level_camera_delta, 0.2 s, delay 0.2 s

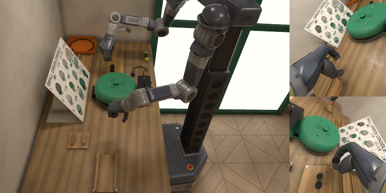R -143 939 1299, 0 100 1, -33 0 -94, 20, tips 14 28 124, 24 64 125, 6 63 125, -10 43 56, -22 42 51. L -48 928 816, 0 100 0, 82 0 -57, 41, tips 15 -19 125, 24 -74 125, 6 -75 125, -10 -40 66, -21 -39 59. Base. Camera 1092, 5 69 72, 100 -8 0

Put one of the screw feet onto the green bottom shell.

R496491428499439500486t501510497i499494498m500495498r500500500l501500501 L500500500500500500501t500500500i500500500m500500501r500500500l500500500 B500500500
